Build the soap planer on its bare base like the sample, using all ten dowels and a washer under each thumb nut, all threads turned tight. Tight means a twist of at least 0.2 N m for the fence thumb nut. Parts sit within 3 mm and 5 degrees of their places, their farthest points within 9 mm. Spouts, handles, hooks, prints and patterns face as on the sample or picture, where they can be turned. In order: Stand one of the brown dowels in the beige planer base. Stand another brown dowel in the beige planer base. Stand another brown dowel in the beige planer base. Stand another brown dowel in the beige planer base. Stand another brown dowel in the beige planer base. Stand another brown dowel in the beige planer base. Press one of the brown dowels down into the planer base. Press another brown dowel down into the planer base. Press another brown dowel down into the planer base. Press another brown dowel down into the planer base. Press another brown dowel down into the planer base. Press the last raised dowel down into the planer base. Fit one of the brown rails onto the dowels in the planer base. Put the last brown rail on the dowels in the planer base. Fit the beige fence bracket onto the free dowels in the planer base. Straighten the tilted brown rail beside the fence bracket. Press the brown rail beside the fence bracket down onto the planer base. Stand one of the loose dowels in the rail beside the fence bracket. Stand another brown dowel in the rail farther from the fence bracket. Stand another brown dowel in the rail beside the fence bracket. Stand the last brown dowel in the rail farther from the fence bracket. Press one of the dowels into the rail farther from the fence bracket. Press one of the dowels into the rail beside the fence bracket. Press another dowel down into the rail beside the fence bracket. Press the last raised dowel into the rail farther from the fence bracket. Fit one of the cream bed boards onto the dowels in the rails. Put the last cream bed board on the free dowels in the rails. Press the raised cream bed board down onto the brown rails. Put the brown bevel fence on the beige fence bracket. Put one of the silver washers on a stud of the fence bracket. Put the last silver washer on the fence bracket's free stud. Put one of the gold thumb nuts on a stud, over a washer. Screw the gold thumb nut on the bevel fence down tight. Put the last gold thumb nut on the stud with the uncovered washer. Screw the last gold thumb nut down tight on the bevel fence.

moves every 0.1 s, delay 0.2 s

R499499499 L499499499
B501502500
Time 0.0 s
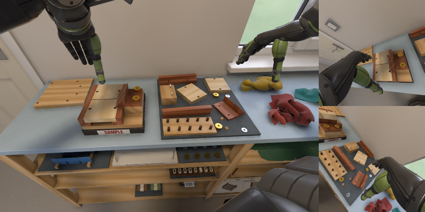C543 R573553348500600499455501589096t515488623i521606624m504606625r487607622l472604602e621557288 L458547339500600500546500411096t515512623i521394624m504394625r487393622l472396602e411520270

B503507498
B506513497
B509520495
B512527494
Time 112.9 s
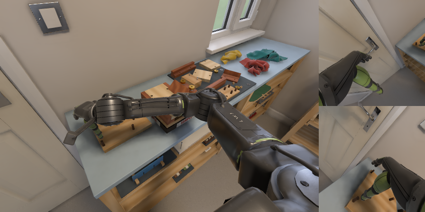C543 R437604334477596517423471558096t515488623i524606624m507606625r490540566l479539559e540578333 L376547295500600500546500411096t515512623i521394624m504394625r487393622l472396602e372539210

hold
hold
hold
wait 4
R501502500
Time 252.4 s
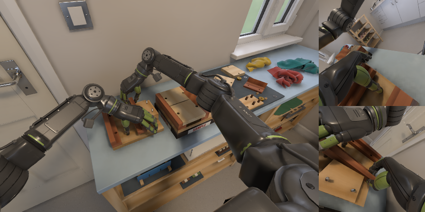C543 R468612376495600504409497458013t516533624i525560626m507561625r490543556l478542551e544569336 L482616337525597499404525508096t516511623i521394624m504394625r487393622l472396602e416578276

R499493498 Lt498502499
hold
hold
R499492498502500501500
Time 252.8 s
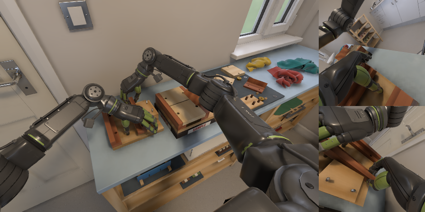C543 R468611376494600505409496458013t516533624i525560626m507561625r490543556l478542551e545570336 L482616337525597499403525508096t516512623i521394624m504394625r487393622l472396602e416577276

R499490498503500501500t506534484i495479491 Lt498502499
R500489498503500502500
R499491498503500502500 Lt498502499
R499496499
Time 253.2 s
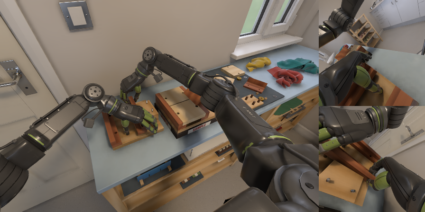C543 R468609376492599508409496458013t517533624i521561626m507560624r490543556l478542551e547569336 L482616337525597499403525508096t515512623i521394624m504394625r487393622l472396602e416578276

R499496500t503534484i500479491m499488494
R499495500
R499496500t502534484
R499497500 Lt498502499
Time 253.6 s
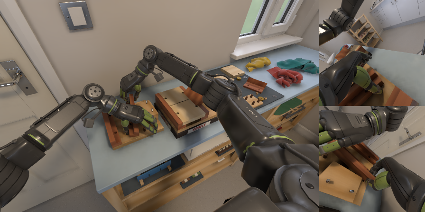C543 R468607376491599510409496458012t519532624i521561626m506559624r490543556l478542551e548569336 L482616338525597499403525508096t515512623i521394624m504394625r487393622l472396602e416578276

hold
Rt501534484
Lt498500499
Lt498499500
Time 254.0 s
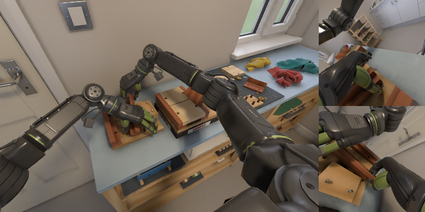C543 R468607377491599510409496458012t518532624i522561626m506559624r490543556l478542551e548569336 L482616338525597499403525508096t515512622i521394624m504394625r487393622l472396602e416578276

Rt500534484m499488495 Lt497497501
R499499499 Lt497495501
R498499499 Lt498495501
hold
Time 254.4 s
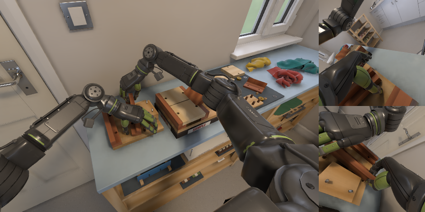C543 R468607377491599510409496458013t516533624i522561626m505560625r490543556l478542551e548569336 L482616338524597499403524508096t515511623i521394624m504394625r487393622l472396602e416577276

R499499499
hold
hold
hold
hold
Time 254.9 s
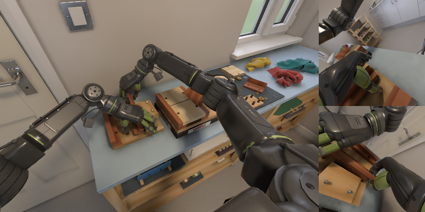C543 R468607376491599510409496458013t516533624i522561626m505560625r490543556l478542551e548569336 L481616338524597499403524508096t515510623i521394624m504394625r487393622l472396602e416577276

hold
Rt501533484m500486493
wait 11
Rt500533484i499480491
hold
hold
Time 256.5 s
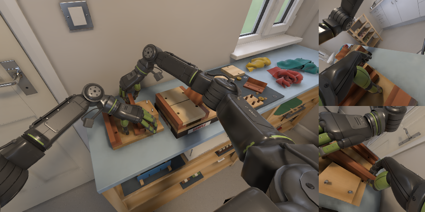C543 R468607376491599510409496458013t515533624i522561626m505560625r490543556l478542551e548569336 L481616338524597499403524508096t515510623i521394624m504394625r487393622l472396602e416577276

Ri496482493m500487494
R501499499499499499500
hold
Ri497481492 Lt499497501
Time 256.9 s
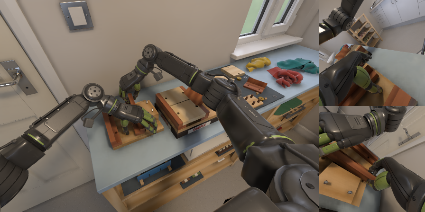C543 R468607376491599510409496458013t515532624i524560626m506560624r490543556l478542551e548569336 L481616338524597499403524508096t515510623i521394624m504394625r487393622l472396602e416577276

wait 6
Lt498497500
hold
hold
R500499500 Lt498498500
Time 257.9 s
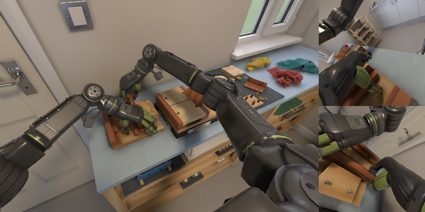C543 R468607376492599509409496458013t515532624i525560626m507560625r490543556l478542551e547569336 L481616338524597499403524508096t515509623i521394624m504394625r487393622l472396602e416577276

hold
Rt501533485
L500511498
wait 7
Ri495480491 Lt499498500
hold
hold
hold
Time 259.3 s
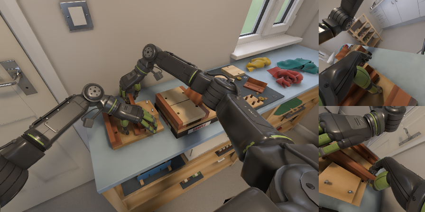C543 R468607376492599509409496458013t515532624i523560626m507560625r490543556l478542551e547569336 L481616338524597499403524508096t515510622i521394624m504394625r487393622l472396602e416577276

hold
hold
hold
hold
hold
hold
hold
Lt498498501
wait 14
L499510498
L500505498
L500499498
L501493498
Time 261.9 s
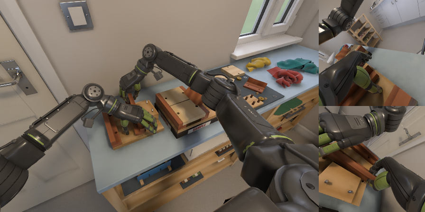C543 R468607376492599509410496457013t515532624i523560626m506560625r490543556l478542551e547568336 L481616337524597499403524508096t515510623i521394624m504394625r487393622l472396602e416577276

L502487498t499498500
L502484498t501502501
L501483497500500498500
L497479497500499499500t501503500
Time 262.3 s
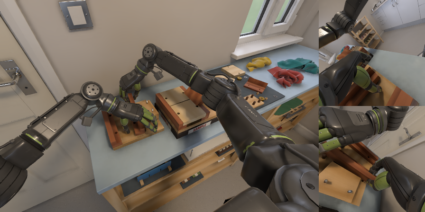C543 R468607376492599509410496457013t515532624i523560626m506560625r490543556l478542551e548568336 L482612337527596498404527508096t514508623i521394624m504394625r487393622l472396602e415577275

L493475496500496500500t501502500e488487498
L485474492500491501500
L476474489500487502500
L470475487500484502500
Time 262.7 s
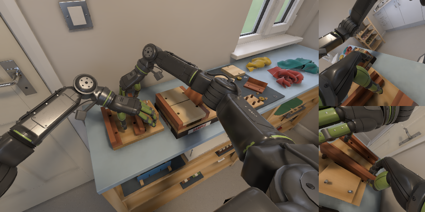C543 R468607376492599509410496458013t515532624i523560626m506560625r490543556l478542551e548568335 L479602335527596500404527502096t515512623i521394624m504394625r487393622l472396602e409572273

L468477485499482502500
L468480485499481502500
L468481485499482502500e469486471
L468481486499482502500e472484471
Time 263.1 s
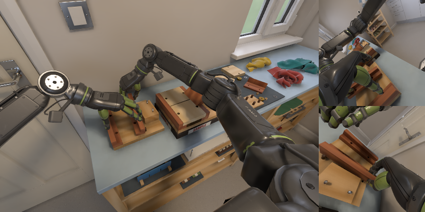C543 R468607376492599509410496457013t515532624i523560625m506560625r490543556l478542551e548569336 L466593330523597506406524476096t515512623i521394624m504394625r487393622l472396602e394568262

L468481486499482502500e474484469
L469482486499481502500
L468482486498481502500
L468482486498482502500
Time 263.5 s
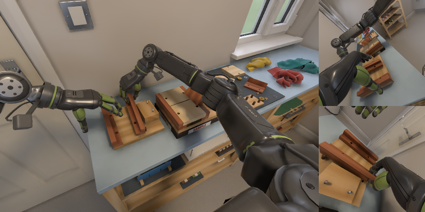C543 R468607376492599509410496457013t515532624i523560625m506560625r490543556l478542551e548568336 L452585324518598511416521451096t515512623i521394624m504394625r487393622l472396602e382561249

L468481486498482502500
L469482486498482502500
L469482486498482502500
L469482486498482502500
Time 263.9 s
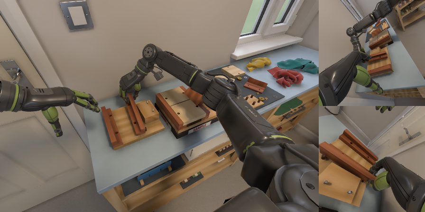C543 R468607376492599509410496457013t515532624i523560625m506560625r490543556l478542551e548568336 L436576318512599512434517427096t515512623i521394624m504394625r487393622l472396602e376555236

L469481487497481502500
L469481487497481502500e495484478
L469481487498482501500
L468482486498482501500
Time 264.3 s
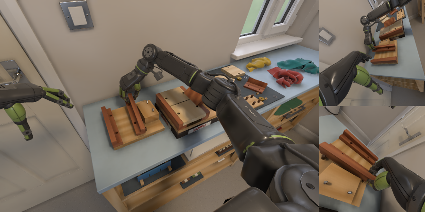C543 R468607376492599509410497457013t515532624i523560625m506560625r490543556l478542551e548569336 L424570313507599511454513412096t515512623i521394624m504394625r487393622l472396602e373549225

L469482486497482501500
L469482487497482501500
L469481488497482501500
L469481487497481501500
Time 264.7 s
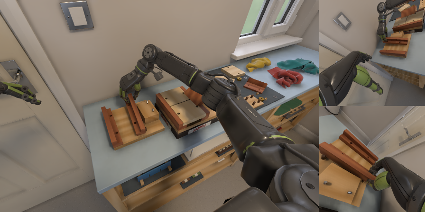C543 R468607376492599509410497457013t515532624i523560625m506560625r490543556l478542551e548569336 L410562308503600509480510403096t515512623i521394624m504394625r487393622l472396602e372546217

L469481487497481501500
L468481487497482501500
L468482487497482501500
R501499499 L469482487498481500500
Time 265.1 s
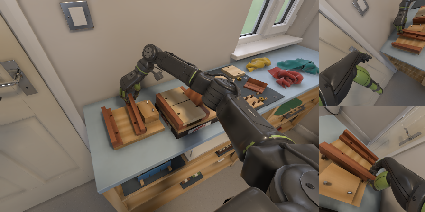C543 R468607376492599509410497457013t515532624i523560625m506560625r490543556l478542551e548569336 L395555302501600505507505400096t515512623i521394624m504394625r487393622l472396602e372543212

L470482487498482500500e502489495
L472483488497483500500
L475486489498485500500
L481493492498489500500
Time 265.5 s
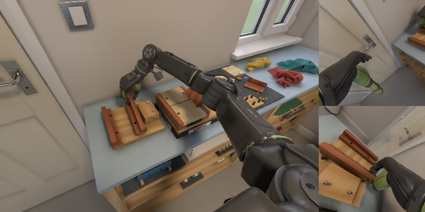C543 R468607376492599509410497457013t515532624i523560625m506560625r490543556l478542551e548569336 L382547296500600502534502406096t515512623i521394624m504394625r487393622l472396602e372539210

L487500494499492500500
L494504497
L499505499
L502503500
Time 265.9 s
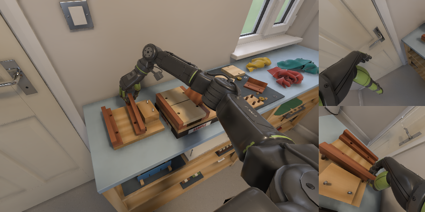C543 R468607376492599509410497457013t515532624i523560625m506560625r490543556l478542551e548568336 L375546294501600501546500411096t515512623i521394624m504394625r487393622l472396602e372538209

hold
hold
hold
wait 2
L503498499
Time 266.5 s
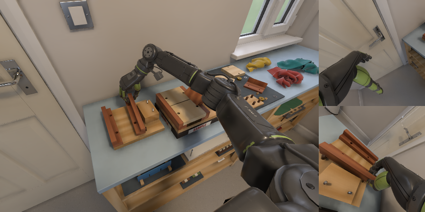C543 R468607376492599509410497457013t515532624i523560625m506560625r490543556l478542551e548568336 L375547294501600500546500411096t515512623i521394624m504394625r487393622l472396602e372539208

hold
L503498499
hold
hold
R501498499
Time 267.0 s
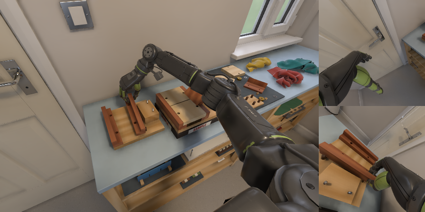C543 R468607376492599509410497457013t515532624i523560625m506560625r490543556l478542551e548568336 L376547294501600500545500411096t515512623i521394624m504394625r487393622l472396602e372539208

R501497500498500500500
R501495500497501499500
R501495500497501499500
R501494500496501498500
R502494500496500498500
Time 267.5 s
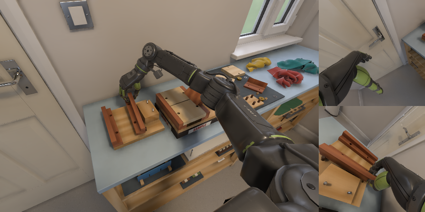C543 R468606376493600506409496459013t514532624i523560625m506560625r490543556l478542551e547568336 L376547294501600500545500411096t515512623i521394624m504394625r487393622l472396602e372539208

R502494500496498499500
R502495500497497499500
R501496500497497499500
R501496500498496499500
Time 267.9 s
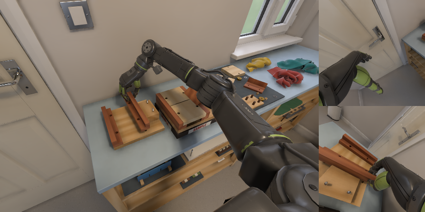C543 R469604376495600500410496457013t513533624i523560625m507561625r490543556l478542551e542565336 L376547294501600500545500411096t515512623i521394624m504394625r487393622l472396602e372539208

R501496499498496499500t505533485i498481492m499485493
R502497499498497499500
R502498499499498499500
R502498499499498499500i497482492
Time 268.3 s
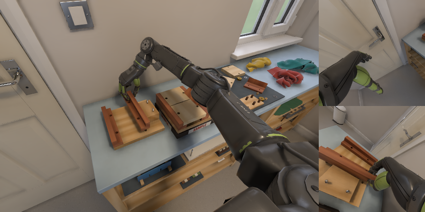C543 R469603376496600497412495453013t514533624i524560625m507561625r490543556l478542551e538564336 L376547294501600500545500411096t515512623i521394624m504394625r487393622l472396602e372539208

R502498499
Ri496483493
hold
hold
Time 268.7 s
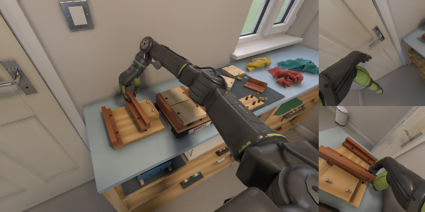C543 R469603376497600496413496452013t515532624i526560625m507560624r490543556l478542551e537563336 L376547294501600500545500411096t515512623i521394624m504394625r487393622l472396602e372539208

hold
R502498499
R503498499
R504498499
Rt504533485
hold
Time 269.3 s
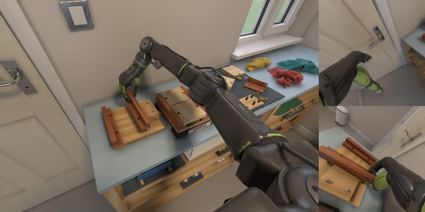C543 R469603376497600496413496452013t515532624i526560625m507560624r490543556l478542551e537563336 L376547294501600500545500411096t515512623i521394624m504394625r487393622l472396602e372539208

hold
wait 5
R501499499t504533485i495482492
R501501499499500499500
R501502499499501498500
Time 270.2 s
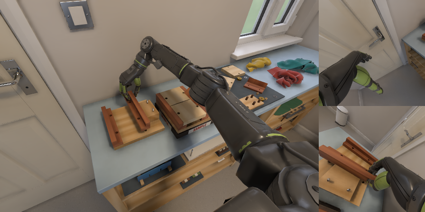C543 R469603376497600496413496452013t515532624i525560625m507560624r490543556l478542551e537563336 L376547294501600500545500411096t515512623i521394624m504394625r487393622l472396602e372539208

R501502499499501498500t505533485i497481492m498486494
R501502499498501498500
R501503499
R501504499499500499500
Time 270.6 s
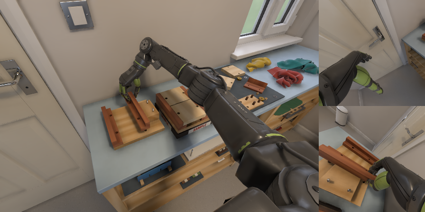C543 R469605376500600494412497453013t515532624i526560625m506560625r490543556l478542551e535563336 L376547294501600500545500411096t515512623i521394624m504394625r487393622l472396602e372539208

R501505500499500499500
R501504500498500499500
R501503499
R501502499
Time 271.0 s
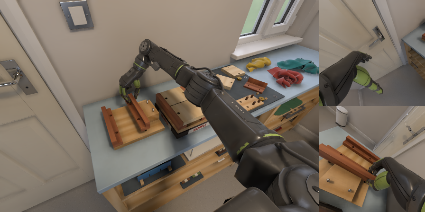C543 R469607377501600492412498453013t515532624i526560625m505560625r490543556l478542551e532563335 L376547294501600500545500411096t515512623i521394624m504394625r487393622l472396602e372539208

R502501499
hold
hold
R501499499
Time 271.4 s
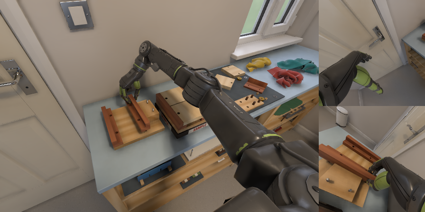C543 R469608377501600492411497454013t515532624i526560625m505560625r490543556l478542551e532563335 L376547294501600500545500411096t515512623i521394624m504394625r487393622l472396602e372539208

hold
hold
hold
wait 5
R502499499500501500500
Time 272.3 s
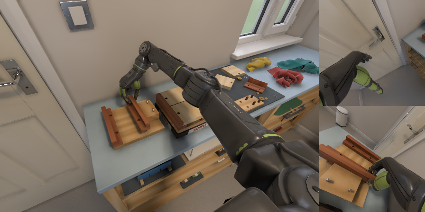C543 R469608377501600492411498454013t515532624i526560625m505560625r490543556l478542551e532563335 L376547294501600500545500411096t515512623i521394624m504394625r487393622l472396602e372539208

R502500499500502501500
Rt506534484i494481491m500487494
hold
R501498499500500500500
Rt506533485i497479491
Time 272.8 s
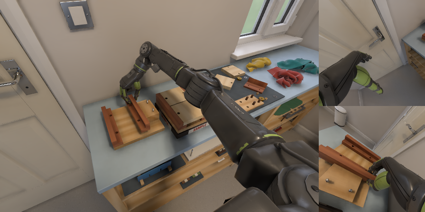C543 R469609377500600492411497455013t515533624i523561625m506560625r490543556l478542551e534564335 L376547294501600500545500411096t515512623i521394624m504394625r487393622l472396602e372539208

hold
hold
Rt504534485i499478490m500489495
hold
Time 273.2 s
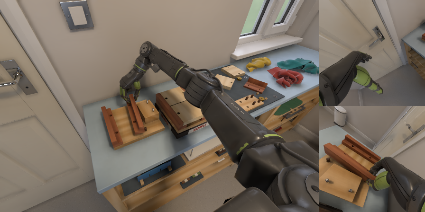C543 R469608377501600492411497455013t517532624i520561625m505559624r490543556l478542551e534564335 L376547294501600500545500411096t515512623i521394624m504394625r487393622l472396602e372539208

hold
Rt501533485i501477490
hold
Rt500533485i503476490m500490496
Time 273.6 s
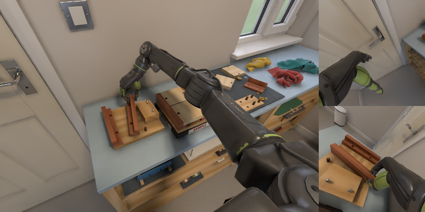C543 R469608377501600492411497455012t518533624i517561625m505558624r490543556l478542551e534564335 L376547294501600500545500411096t515512623i521394624m504394625r487393622l472396602e372539208

hold
hold
Rt499533484
hold
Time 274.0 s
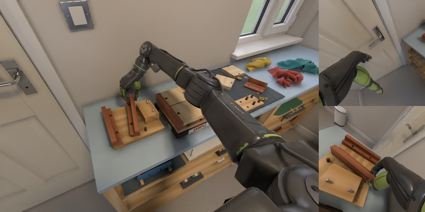C543 R469608377501600492411497455012t517532624i519561625m506559624r490543556l478542551e534564335 L376547294501600500545500411096t515512623i521394624m504394625r487393622l472396602e372539208

hold
hold
Rt500531486i501479491
Rt499527489i502481492m500491496
Rt499525490i501483493m500492497
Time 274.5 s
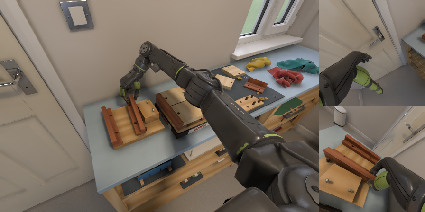C543 R469608377501600492411497455013t515532624i519560625m506560625r490543556l478542551e534564335 L376547294501600500545500411096t515512623i521394624m504394625r487393622l472396602e372539208

Rt498523491i499486494m499493497
Rt497522492i498488496m499494498
hold
Rt497520493m500495498
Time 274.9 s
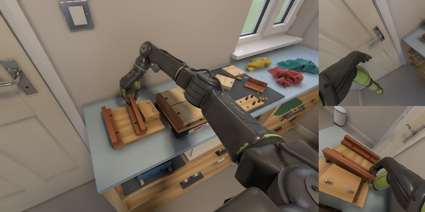C543 R469608377500600492410497456013t515532624i523560625m506560625r490543556l478542551e534564335 L376547294501600500545500411096t515512623i521394624m504394625r487393622l472396602e372539208

Ri498488496
hold
hold
Rt498519493m500495498
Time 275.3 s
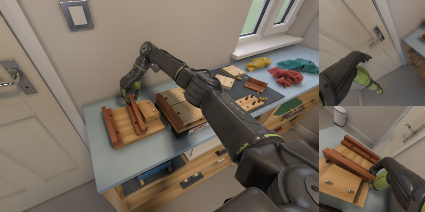C543 R469608377501600492410497456014t514532624i524561626m506560625r490543556l478542551e534564335 L376547294501600500545500411096t515512623i521394624m504394625r487393622l472396602e372539208

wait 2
R502500497500501500500t498519494
R503500496500502500500
R504500496500503500500
R503500496500503500500e511502500
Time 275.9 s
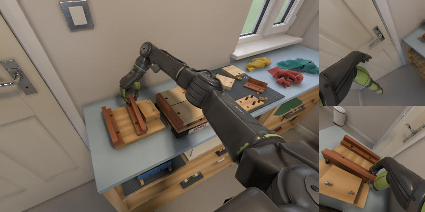C543 R469609376501600492410497457014t514532624i524561626m506560625r490543556l478542551e536565336 L376547294501600500545500411096t515512623i521394624m504394625r487393622l472396602e372539208

R502501497e506500500
R501502499e500500499
R501501500500500500500t500519494i499489496e498499499
Re497500499
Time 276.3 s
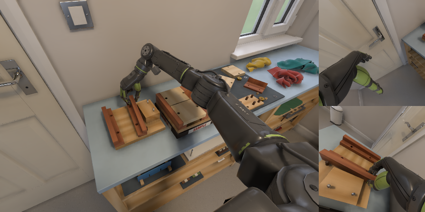C543 R470609375500600492408497460014t513532624i524560626m506561625r490543556l478542551e539566336 L376547294501600500546500411096t515512623i521394624m504394625r487393622l472396602e372539209

hold
hold
hold
hold
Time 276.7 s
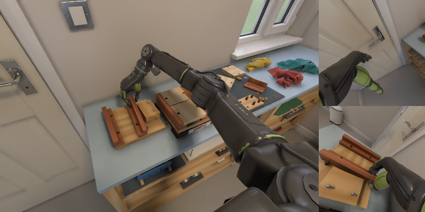C543 R470610375500600492408497460014t514531625i525560625m506561625r490543556l478542551e539566336 L376547294501600500545500411096t515512623i521394624m504394625r487393622l472396602e372539208

Rt501519493
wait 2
R502500499
hold
R502501499
R502501499
R502501499
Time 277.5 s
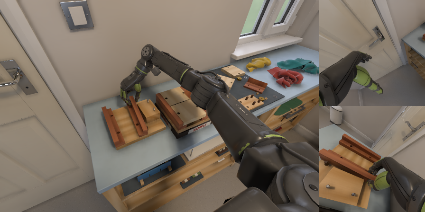C543 R470610375500600492408497460014t514532624i525560625m506561625r490543556l478542551e539567336 L376547294501600500545500411096t515512623i521394624m504394625r487393622l472396602e372539208

R502502500t502519494
R501502499
R501502499
hold
